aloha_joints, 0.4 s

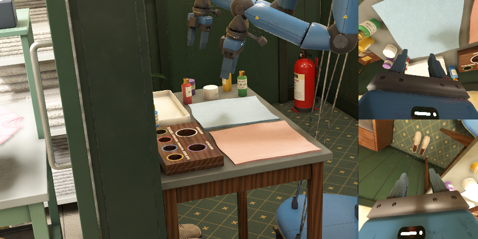R joints 27 10 102 5 -103 -66, 486 -405 141, 19 -1 -98, -63 77 -13, 56. L joints -25 1 114 2 -99 -3, 443 37 140, 22 -14 -96, 48 88 -2, 54. Torso joints 756. Base. Camera 764 1791 649, -8 -93 -35, -99 11 -7
[-0.438, 0.011, 1.983, 0.035, -1.729, -0.047, 0.57, 0.480, 0.183, 1.787, 0.087, -1.794, -1.152, 0.60, 0.756, 0.000, 0.000, 0.000]

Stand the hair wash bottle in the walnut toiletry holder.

[-0.687, 0.084, 1.869, -0.009, -1.614, 0.057, 0.57, 0.559, 0.186, 1.782, 0.112, -1.788, -1.286, 0.60, 0.756, 0.000, 0.000, 0.000]
